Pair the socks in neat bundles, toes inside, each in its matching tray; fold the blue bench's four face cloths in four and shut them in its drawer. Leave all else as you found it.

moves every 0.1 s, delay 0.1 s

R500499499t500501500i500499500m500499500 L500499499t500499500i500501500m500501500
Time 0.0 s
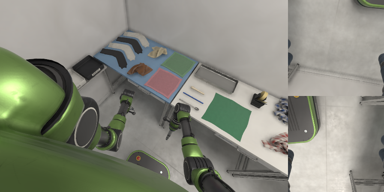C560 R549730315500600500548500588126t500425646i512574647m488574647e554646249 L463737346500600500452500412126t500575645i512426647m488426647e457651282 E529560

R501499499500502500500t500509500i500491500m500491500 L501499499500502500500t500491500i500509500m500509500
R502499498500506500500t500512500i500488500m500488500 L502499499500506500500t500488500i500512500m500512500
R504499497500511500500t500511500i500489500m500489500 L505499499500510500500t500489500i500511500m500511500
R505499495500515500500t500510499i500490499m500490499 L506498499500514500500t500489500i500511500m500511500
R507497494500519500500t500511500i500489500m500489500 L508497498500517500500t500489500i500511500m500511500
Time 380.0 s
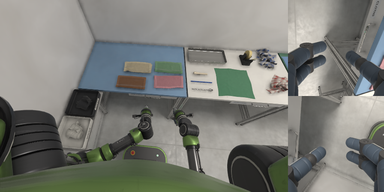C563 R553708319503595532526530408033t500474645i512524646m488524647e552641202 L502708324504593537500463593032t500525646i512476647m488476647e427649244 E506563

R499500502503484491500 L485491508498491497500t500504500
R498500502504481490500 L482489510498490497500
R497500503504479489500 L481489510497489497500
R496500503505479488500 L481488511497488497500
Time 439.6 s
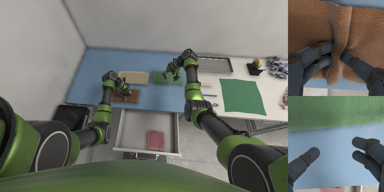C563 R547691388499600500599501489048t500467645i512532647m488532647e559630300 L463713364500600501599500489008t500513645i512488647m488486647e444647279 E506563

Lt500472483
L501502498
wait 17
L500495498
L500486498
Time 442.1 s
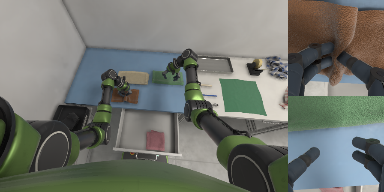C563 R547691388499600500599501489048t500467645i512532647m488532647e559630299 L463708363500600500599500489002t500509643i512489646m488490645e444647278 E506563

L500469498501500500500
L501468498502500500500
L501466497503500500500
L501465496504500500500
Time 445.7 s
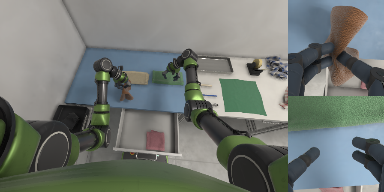C563 R547691388499600500599501489048t500467645i512532647m488532647e559630299 L464677361501600508599500489002t500509643i512489646m488490645e445648275 E506563

hold
hold
hold
hold
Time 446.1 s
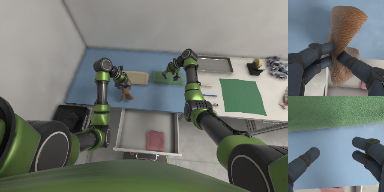C563 R547691388499600500599501489048t500467645i512532647m488532647e559630299 L464677361501600508599500489002t500509643i512489646m488490645e445648275 E506563

L506499489501500500500
L513499478502500500500
L522500465503500500500
L529500457504500499500
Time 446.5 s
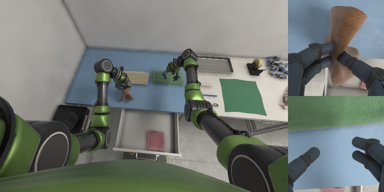C563 R547691388499600500599501489048t500467645i512532647m488532647e559630299 L466677358501600509599500489002t500509643i512489646m488490645e445648272 E506563

L535500451504500499500
L539501448504500499500
L541501449504500499500
L541502451504500499500
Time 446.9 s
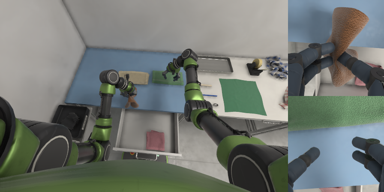C563 R547691388499600500599501489048t500467645i512532647m488532647e558630300 L476677344501599514599500489002t500509643i512489646m488490645e445651258 E506563

L542502455505500499500
L542503458505500499500
L543503463505500499500
L543504466504500499500
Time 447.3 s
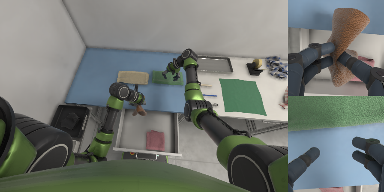C563 R547691388499600500599501489048t500467645i512532647m488532647e558630300 L490678329501598519599501490002t500509643i512489646m488490645e441650244 E506563

L545505471504500499500
L547508474
L550515477
L553522479
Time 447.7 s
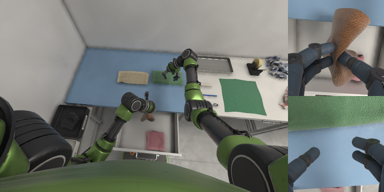C563 R547691388499600500599501489048t500467645i512532647m488532647e559630300 L504680320501597523599501490002t500509643i512489646m488490645e436650242 E506563

L552531481
L549538483499501499500
L539544487499501498500
L530546492
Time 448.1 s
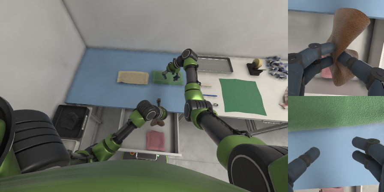C563 R547691388499600500599501489048t500467645i512532647m488532647e558630300 L521689313501597523599501490002t500509643i512489646m488490645e438650248 E506563

L519547496499500497500
L512545498499500497500
L506540499500501497500
L503532500500501497500
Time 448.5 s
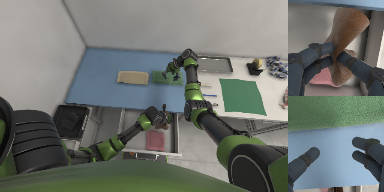C563 R547691388499600500599501489048t500467645i512532647m488532647e558630300 L530704311503597522599499489002t500509643i512489646m488490645e440651250 E506563

L501520500
hold
hold
hold
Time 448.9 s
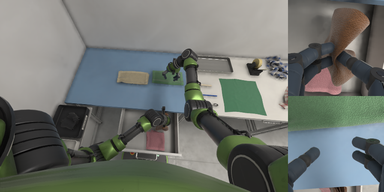C563 R547691388499600500599501489048t500467645i512532647m488532647e558630300 L531713312506597522599497489002t500509643i512489646m488490645e440651250 E506563

hold
hold
hold
hold
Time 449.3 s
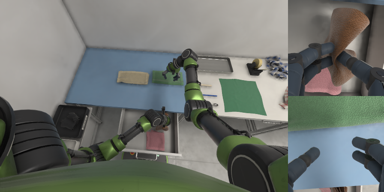C563 R547691388499600500599501489048t500467645i512532647m488532647e558630300 L531713312506597522599497489002t500509643i512489646m488490645e440651250 E506563

hold
hold
hold
hold
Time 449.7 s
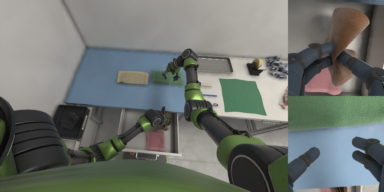C563 R547691388499600500599501489048t500467645i512532647m488532647e558630300 L531713312506597522599497489002t500509643i512489646m488490645e440651250 E506563

hold
hold
hold
hold
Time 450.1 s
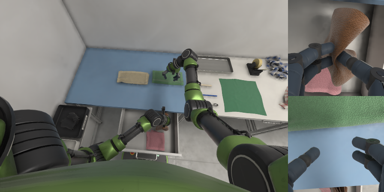C563 R547691388499600500599501489048t500467645i512532647m488532647e558630300 L531713312506597522599497489002t500509643i512489646m488490645e440651250 E506563

L496507501501500498500
L492515502501501496500
L486519503501501495500
L482519504501501494500
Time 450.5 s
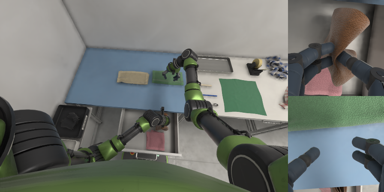C563 R547691388499600500599501489048t500467645i512532647m488532647e558630300 L529716312508597522599494488002t500509643i512489646m488490645e440650250 E506563

L477515504501501493500
L470513505501501493500
L465510505501502494500
L461510506501502494500
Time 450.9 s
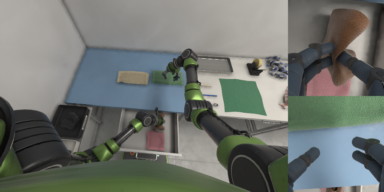C563 R547691388499600500599501489048t500467645i512532647m488532647e558630300 L522721314516596523598487487002t500509643i512490646m488490645e436650245 E506563

L461512506502502493500
L462515506502502492500
L464518505502502491500
L466520505502502491500
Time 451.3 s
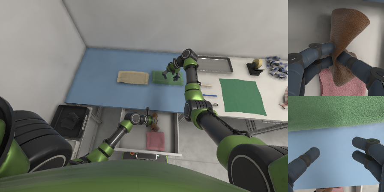C563 R547691388499600500599501489048t500467645i512532647m488532647e559630300 L509725316524594524597480484002t500509643i512490646m488490645e434649238 E506563

L466522504501502491500
L466523504501503491500
L464524504501503491500
L462524504500503491500
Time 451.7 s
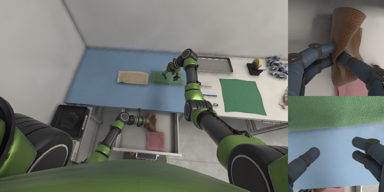C563 R547691388499600500599501489048t500467645i512532647m488532647e559630300 L498732318534591524593470481002t500509643i512490646m488491645e437649234 E506563

L463523504500503490500
L465520503499503490500
L471516502499503491500
L476513502499502493500
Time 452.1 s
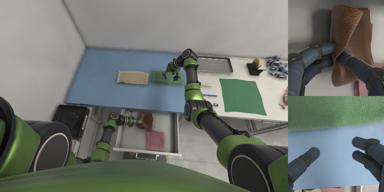C563 R547691388499600500599501489048t500467645i512532647m488532647e559630300 L487740319545586522589459478002t500509643i512490646m488491645e443650239 E506563

L482510501500502494500
L487508500500502495500
L492504500
hold
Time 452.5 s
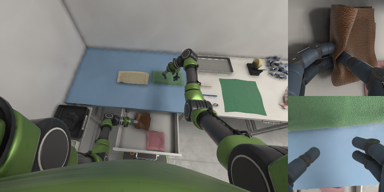C563 R547691388499600500599501489048t500467645i512532647m488532647e559630300 L481743320552583521585453476002t500509644i512490646m488491645e445650245 E506563

L499500500
L500500499499500500500
hold
hold
hold
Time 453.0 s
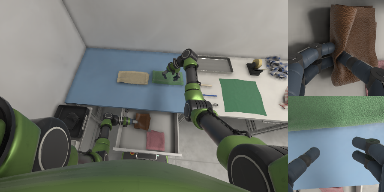C563 R547691388499600500599501489048t500467645i512532647m488532647e559630300 L480744320552583520585452476002t500509644i512490646m488491645e445650247 E506563

Lt500477486i500520490m500518491
Lt500491495i500507496m500505497
Lt500509501i500492500m500491501
Lt500515502i500486501m500485502
Lt500517502i500486501m500485502
L500499500m500490501
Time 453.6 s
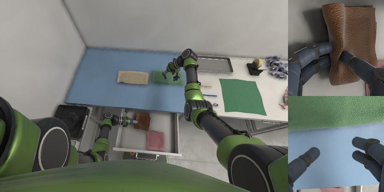C563 R547691388499600500599501489048t500467645i512532647m488532647e559630300 L480744320552583520585452476015t500516644i512484646m488484646e445650247 E506563

Lt500504500i500497500m500497500
hold
Lt500498500i500501500
hold
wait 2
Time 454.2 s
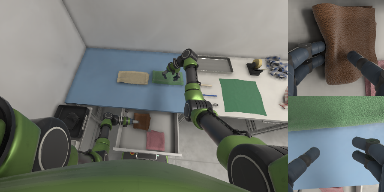C563 R547691388499600500599501489048t500467645i512532647m488532647e559630300 L480743320552583520585452476032t500525645i512476646m488476647e445650247 E506563

L499499499
L498497499
L496494499
L496491499
L496487499500499502500
L499483499500499505500
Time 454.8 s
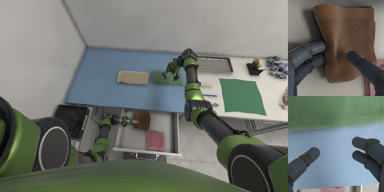C563 R547691388499600500599501489048t500467645i512532647m488532647e559630300 L480742320552583520585452476032t500525645i512476646m488476647e445650246 E506563

L502478499500498507500
L504473500499497509500
L505469500499497510500
L506466501499497510500
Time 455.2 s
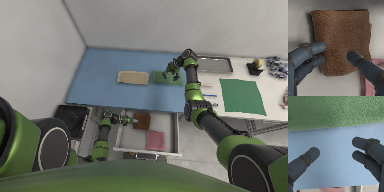C563 R547691388499600500599501489048t500467645i512532647m488532647e559630300 L479736320546586520588458478032t500525645i512476646m488476647e446650239 E506563

L508464502499497511500
L510463503497497512500
L513462506496497514500
L515460510495497515500
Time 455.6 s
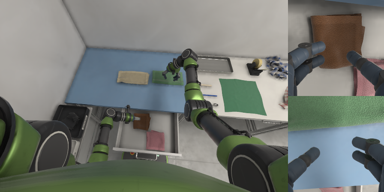C563 R547691388499600500599501489048t500467645i512532647m488532647e559630300 L481725321534592520593469482032t500525645i512476646m488476647e444648232 E506563

L518458513495497516500
L521456516495496516500
L519463514496496514500
L513476508
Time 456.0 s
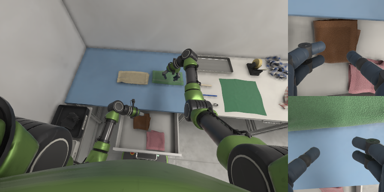C563 R547691388499600500599501489048t500467645i512532647m488532647e559630300 L486712325516598515598486486032t500525645i512476646m488476647e440649235 E506563

hold
hold
hold
hold
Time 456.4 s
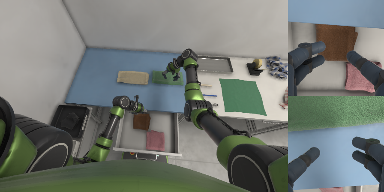C563 R547691388499600500599501489048t500467645i512532647m488532647e558630300 L489706327508599513599493489032t500525645i512476646m488476647e439649239 E506563

L497492507500500501500t500505500i500496500m500496500
L494484516499500502500t500508500i500492500m500492500
L490474527499500503500m500493500
L488469534498500504500
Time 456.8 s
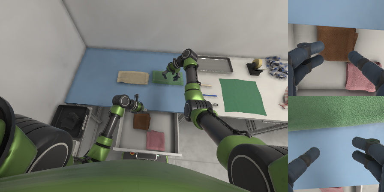C563 R547691388499600500599501489048t500467645i512532647m488532647e559630300 L489704329507599513599494489039t500529645i512473646m488473647e440650241 E506563

L486470542498500505500
L485475548497500505500
L484482552497500504500
L484488555496500502500
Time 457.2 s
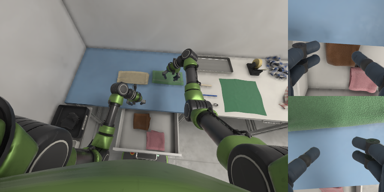C563 R547691388499600500599501489048t500467645i512532647m488532647e558630300 L485695341503599511599498489047t500533645i512468646m488468647e444651254 E506563

L484491557496500501500
L485493559496499501500
L485494560496500501500
L485495561497500501500
